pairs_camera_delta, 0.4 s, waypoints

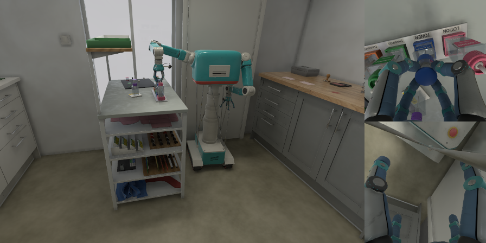R 504 -162 2230, -2 91 41, 8 -41 91, 126, tips 0 -73 123, 72 0 123, 0 72 123, -72 0 123. L -182 -321 1562, -2 91 41, 73 29 -62, 26, tips 0 21 122, 20 0 122, 0 -18 122, -20 0 122. Base. Camera 1356, 2 -91 -42

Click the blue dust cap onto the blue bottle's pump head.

R: position x=+0 y=+0 z=+0 | L: position x=+0 y=-2 z=-1 grip=-15 thumb thumb_x=+0 thumb_y=-16 thumb_z=-8 index index_x=-22 index_y=+0 index_z=-12 middle middle_x=+0 middle_y=+22 middle_z=-12 ring ring_x=+23 ring_y=+0 ring_z=-13 | base forward=+0 left=+0 turn_left=+0.0
